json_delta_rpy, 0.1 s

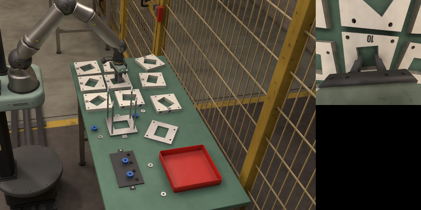R 548 -31 16, 0 0 -100, -16 99 0, 37. Base. Camera 103 -1815 1281, 29 74 -61, 95 -30 10

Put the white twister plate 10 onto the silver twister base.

{"arm": {"position": {"x": -0.1, "y": -0.1, "z": 8.9}, "grip": 0.46}}
